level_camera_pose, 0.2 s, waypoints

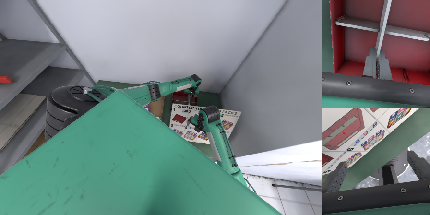R 219 646 228, 0 100 0, 77 0 -64, 110. L 248 778 576, 1 100 0, -99 1 15, 3. Base. Camera 1657, 0 85 52, 100 0 0
R555662307500600500577500436110 L562694394501600500401501515003 B500500500

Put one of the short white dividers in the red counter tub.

L562700394501600500401501515000
